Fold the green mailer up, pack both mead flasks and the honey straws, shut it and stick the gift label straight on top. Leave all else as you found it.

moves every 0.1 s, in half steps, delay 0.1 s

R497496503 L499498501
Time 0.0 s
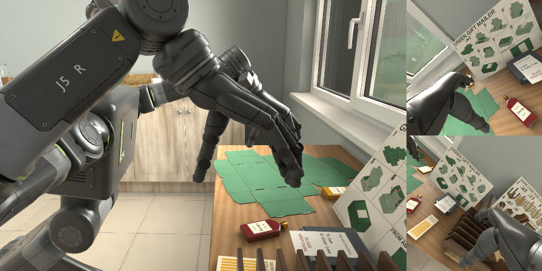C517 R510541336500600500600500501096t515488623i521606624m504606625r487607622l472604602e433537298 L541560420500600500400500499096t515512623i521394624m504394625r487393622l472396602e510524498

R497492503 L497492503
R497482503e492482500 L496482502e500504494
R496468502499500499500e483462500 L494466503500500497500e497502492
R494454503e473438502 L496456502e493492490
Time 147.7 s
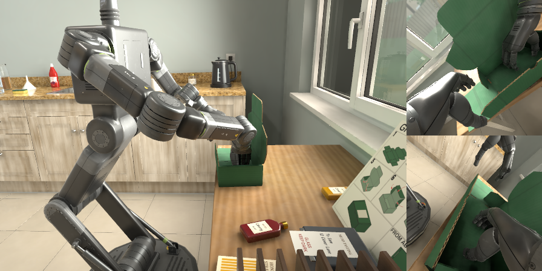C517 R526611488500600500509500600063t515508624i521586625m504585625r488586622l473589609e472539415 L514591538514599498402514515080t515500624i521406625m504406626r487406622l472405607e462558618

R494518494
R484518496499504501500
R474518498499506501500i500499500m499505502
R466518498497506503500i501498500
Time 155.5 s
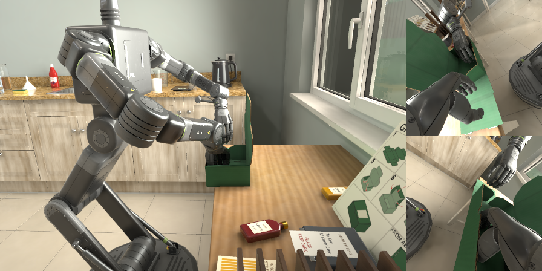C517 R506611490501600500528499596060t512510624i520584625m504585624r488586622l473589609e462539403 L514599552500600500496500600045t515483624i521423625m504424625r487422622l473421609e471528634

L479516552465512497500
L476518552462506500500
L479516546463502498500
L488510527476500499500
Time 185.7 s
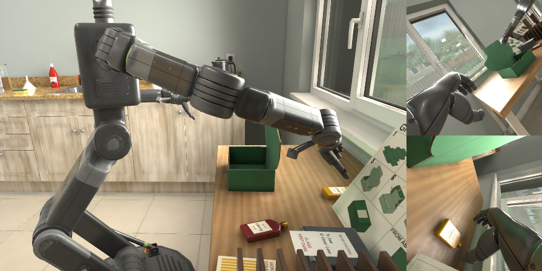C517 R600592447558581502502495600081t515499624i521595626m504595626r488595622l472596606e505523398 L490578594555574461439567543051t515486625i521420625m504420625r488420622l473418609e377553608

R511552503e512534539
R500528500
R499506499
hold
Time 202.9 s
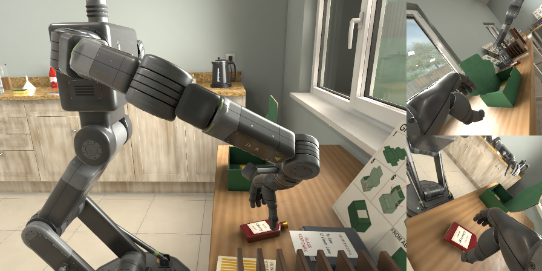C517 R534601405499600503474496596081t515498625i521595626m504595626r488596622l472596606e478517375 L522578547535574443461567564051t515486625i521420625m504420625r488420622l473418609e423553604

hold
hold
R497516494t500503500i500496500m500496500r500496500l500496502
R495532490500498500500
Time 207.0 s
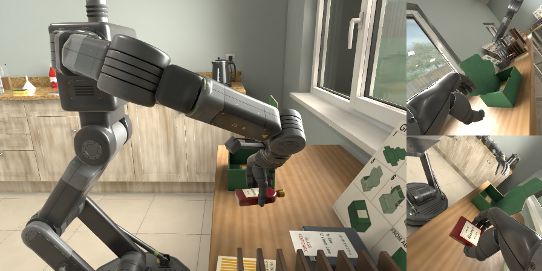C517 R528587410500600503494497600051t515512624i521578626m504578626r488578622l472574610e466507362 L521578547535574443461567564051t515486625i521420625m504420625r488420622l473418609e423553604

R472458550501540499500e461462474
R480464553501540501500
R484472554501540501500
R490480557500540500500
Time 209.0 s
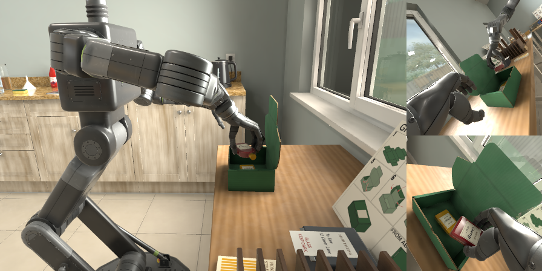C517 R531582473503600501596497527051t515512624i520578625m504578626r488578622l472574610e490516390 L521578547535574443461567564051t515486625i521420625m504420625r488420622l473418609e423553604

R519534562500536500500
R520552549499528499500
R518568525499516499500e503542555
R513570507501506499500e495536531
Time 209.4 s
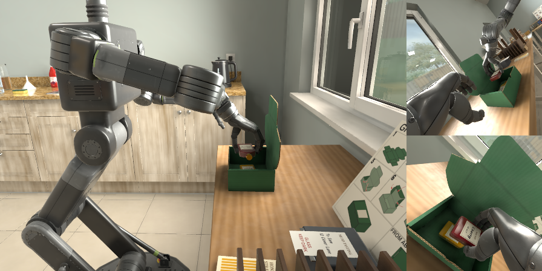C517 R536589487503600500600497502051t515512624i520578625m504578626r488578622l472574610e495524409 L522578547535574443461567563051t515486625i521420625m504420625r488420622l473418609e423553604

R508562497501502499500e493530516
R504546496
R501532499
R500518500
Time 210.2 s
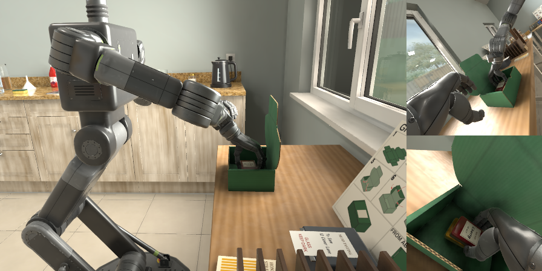C517 R538605488504600500600496499051t515512624i520578625m504578626r488578622l472574610e493532414 L522578547535574443461567563051t515486625i521420625m504420625r488420622l473418609e423553604

R499498499t499518498i500491499m500493498
R499500499t500508499i500496499m500497499r500499500
Rt500499500i500501500m500501500r500501500
R499496499t500499500l500501500
R500490500t500499500i500502500m500502500r500502500l500503500
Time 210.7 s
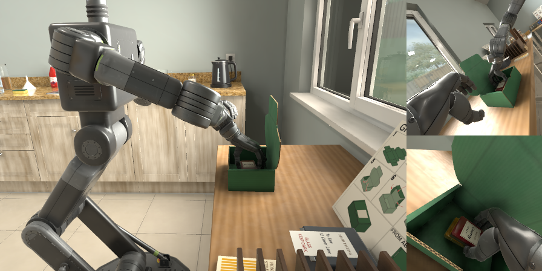C517 R538605488504600500600496499053t515511624i520579625m504579626r488579622l472574610e493533414 L522578547535574443461567563051t515486625i521420625m504420625r488420622l473418609e423553604

R499482499t500498500i500502500m500502500r500503500l500504500
R496454499t500496500i500505500m500505500r500506500l500506500
R490426496t500492500i500509500m500510500r500510500l500514499e511460486
R486412489500504500500t500489500i500513500m500514500r500514500l500517497e512452481
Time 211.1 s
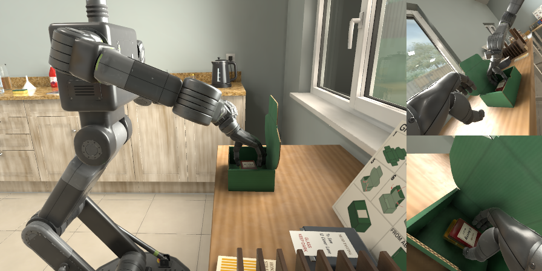C517 R537599488504600500600496499060t515508624i520583625m504583626r488584622l472580610e494531413 L522578547535574443461567563051t515486625i521420625m504420625r488420622l473418609e423553604

R484418476500510500500t500492500e508458474
R483450448501522501500l501506498e498478465
R485482423500532503500e487494455
R485500408500538503500e480504451
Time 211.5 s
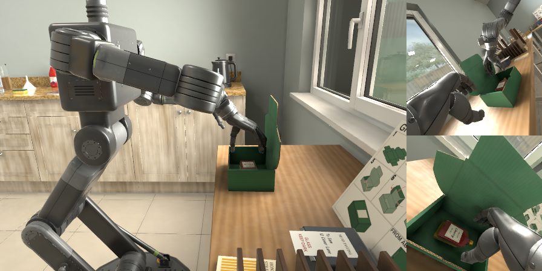C517 R534586481504600500599496488082t515498624i521595625m504595626r488596622l472596607e495523408 L521578547535574443461567563051t515486625i521420625m504420625r488420622l473418609e423553604

R485504408499538501500e479506452
R486504410499538501500e478506454
R486504410500538500500e476504453
R485504408500538500500e473504453
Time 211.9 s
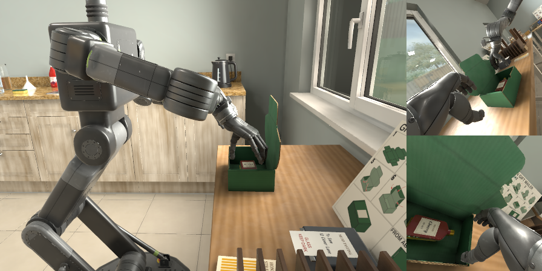C517 R531586459503600499591497458082t515498624i520595625m504595626r488596622l473595607e489524394 L521578547535574443461567563051t515486625i521420625m504420625r488420622l473418609e423553604

R483506410499538501500e473504455
R483506410499538501500e472504457
R485508411499538501500e471504458
R486508410500538500500e468502458
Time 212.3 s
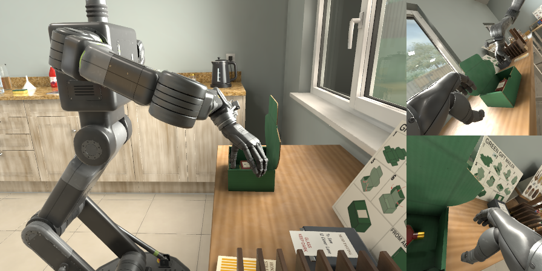C517 R529588443502600498578497438082t515498624i520595625m504595626r488596622l473595607e485525387 L521578547535574443461567563051t515486625i521420625m504420625r488420622l473418609e423553604

R486508410500538500500e468500458
R485508408499538499500e466500460
R483508410497538500500e466500463
R485508408499540501500e465498464
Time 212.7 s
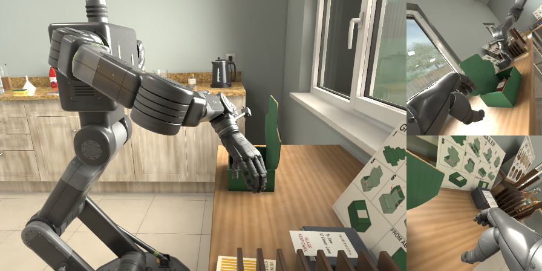C517 R526590422502600497555497417082t515498624i520595625m504595626r488596622l473595607e476525376 L521578547535574443461567563051t515486625i521420625m504420625r488420622l473418609e423553604

R486508410500538500500e465500467
R486508410500538500500e465496467
R485508411500538500500e468494470
R486506413499538499500
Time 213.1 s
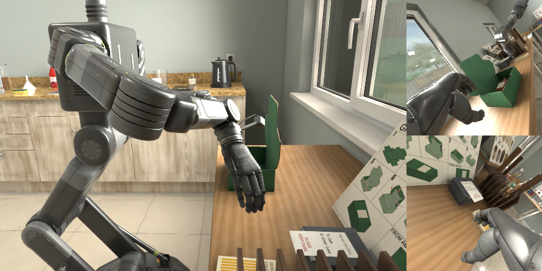C517 R523592403501600497530497405082t515498624i520595625m504595626r488596622l473595607e469524369 L521578547535574443461567563051t515486625i521420625m504420625r488420622l473418609e423553604

R485506411497538500500
R485506408499538501500
R486508410500538500500
R485510411500538500500
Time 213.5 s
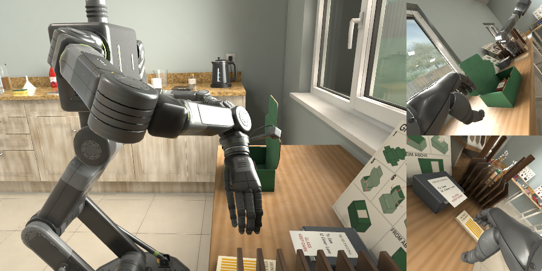C517 R521593385500600497503497400082t515498624i520595625m504595626r488596622l473595607e463524364 L521578547535574443461567564051t515486625i521420625m504420625r488420622l473418609e423553604

R485512417500536500500e480492486
R490532441500526500500e490504496
R496550472499512499500e502516507
R498542493
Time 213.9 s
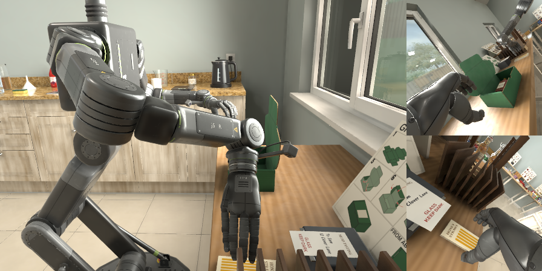C517 R519598372499600497484497401082t515498624i520595625m504595626r488596622l473595607e460523362 L521578547535574443461567564051t515486625i521420625m504420625r488420622l473418609e423553604

hold
R500500500500500500500
hold
hold
R500514497t500505500i501495500m500496500r500496500l500495502
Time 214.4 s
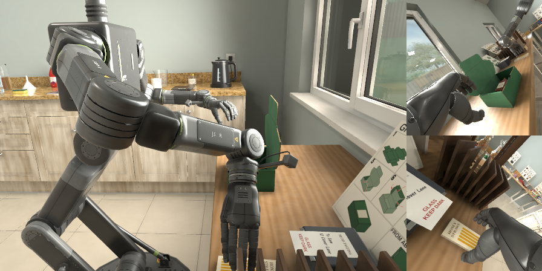C517 R519602372499600497484497401082t515498624i520595625m504595626r488596622l473595607e460525363 L521578547535574443461567564051t515486625i521420625m504420625r488420622l473418609e423553604

R498530493500498500500
R497536494t500505500i500495500m500496500r500496500
R497532497t500504500i500497500m500495500r500495500
R500526500m500499499
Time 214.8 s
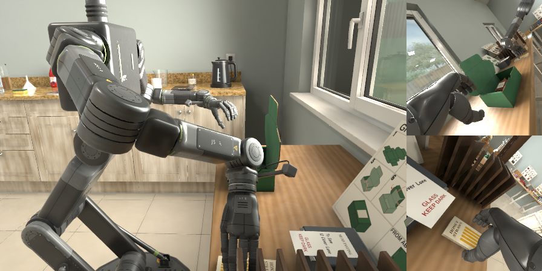C517 R518608371499600497485497401072t515503624i521590625m504591626r488592622l473590609e460527364 L521578547535574443461567564051t515486625i521420625m504420625r488420622l473418609e423553604

R500522500t500510500i500495500m500498499
R500514500t500502500i500499500m500499500
Rt500508500i500495500m500496500
Rt500497500i500502500m500499500
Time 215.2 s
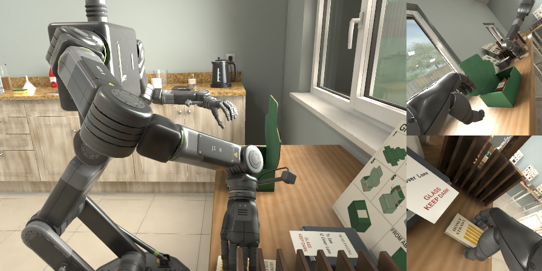C517 R519612371500600497485497401064t515508624i521586625m504589625r488588622l473590609e461529365 L521578547535574443461567563051t515486625i521420625m504420625r488420622l473418609e423553604

hold
Ri500503500m500501500
Rt500505500i500493500m500494500r500495500l500495500
Rt500510500i500489500m500488500r500489500l500489500
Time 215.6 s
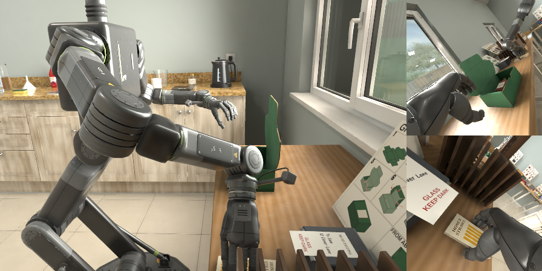C517 R518612371500600497485497401066t515507624i521587625m504588625r488588622l473590609e461529365 L521578547535574443461567564051t515486625i521420625m504420625r488420622l473418609e423553604

Rt500505500i500498500m500499500r500494500l500495500
Rt501511500i500498500m500499500r500495500l500496500
Rt501514499i500496500m500499500r500497500l500498500
hold
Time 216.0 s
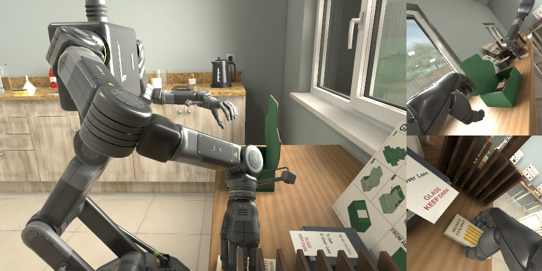C517 R519612371500600497485497401055t515511625i521581626m504582625r488580622l473582609e461529365 L521578547535574443461567563051t515486625i521420625m504420625r488420622l473418609e423553604

Rt500513499r500498500l500497500
Rt500513498i500494499m500497499l500497500
R499496499
R499486499r500498499
R501466499m500497500
R501446499t500512499
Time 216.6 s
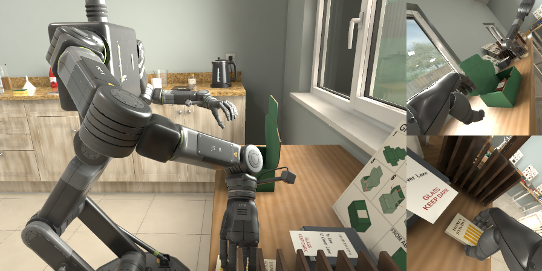C517 R518611371499600497485497401050t515514624i521580625m504580625r487580622l473577609e460529365 L521578547535574443461567564051t515486625i521420625m504420625r488420622l473418609e423553604

R500432500e494466483
R499426501
R500442500
R500470500
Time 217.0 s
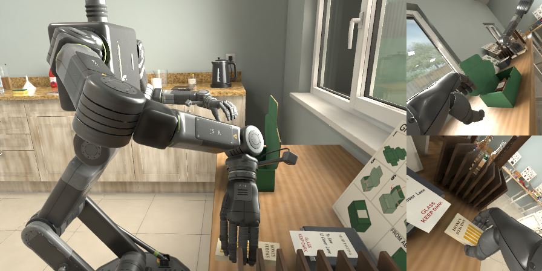C517 R518596371500600497485497401050t515514624i521580625m504580625r487580621l473577609e459522361 L521578547535574443461567564051t515486625i521420625m504420625r488420622l473418609e423553604

hold
hold
hold
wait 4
R505496538500484500500
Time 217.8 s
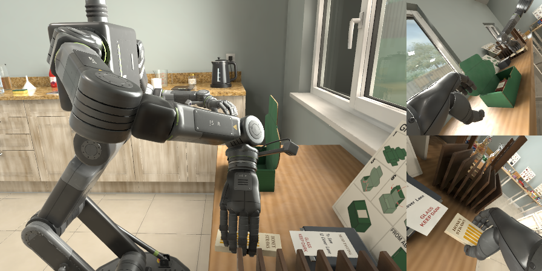C517 R518595371499600497485497401050t515514624i521580625m504580625r487580621l473577609e459522361 L521578547535574443461567564051t515486625i521420625m504420625r488420622l473418609e423553604

R512492575500468500500
R515490594500460500500
R515490594500462500500e530504520
R514490593500462500500e533502523
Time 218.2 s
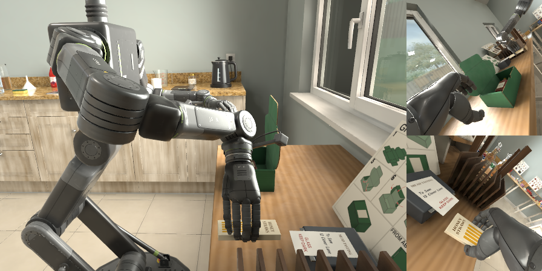C517 R520594383500600497502497400050t515514624i521580625m504580625r487580621l473577609e462523363 L521578547535574443461567564051t515486625i521420625m504420625r488420622l473418609e423553604

R514490590500462500500e535504525
R515490592500460500500e535506527
R515490592501460501500e535506530
R515488594503460500500e535504533
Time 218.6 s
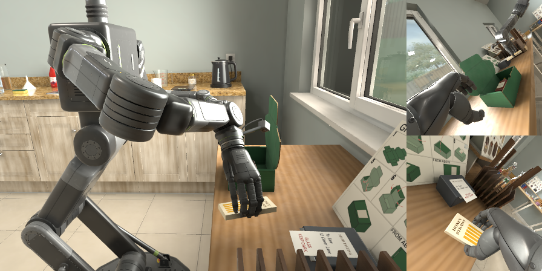C517 R523592405501600496534496406050t515514624i521580625m504580625r487580621l473577609e471524370 L521578547535574443461567564051t515486625i521420625m504420625r488420622l473418609e423553604

R515490592501462499500t499512498e536504534
R514490590500460500500e538500536
R514490590500460500500
R514488593503460500500
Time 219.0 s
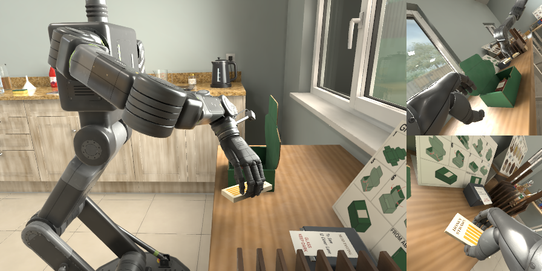C517 R526590422501600497555497417050t515514624i521580625m504580625r487580621l473577609e476525376 L521578547535574443461567563051t515486625i521420625m504420625r488420622l473418609e423553604

R512490592503462500500
R514490590500462500500e535496544
R514490590500460500500e535494547
R514490590501460499500e532494547
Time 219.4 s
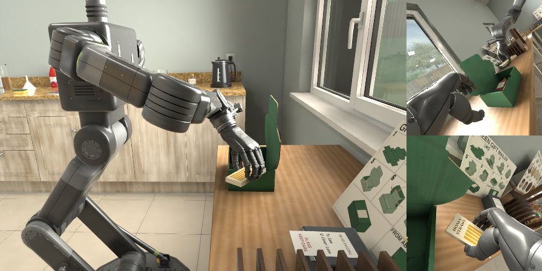C517 R528588441502600498576497436050t515514624i521580625m504580625r487580621l473577609e483525385 L521578547535574443461567564051t515486625i521420625m504420625r488420622l473418609e423553604

R514490590503462500500e530496547
R514490590500462500500e530496550
R514492590500462500500e527496550
R514494590501460499500e524494550
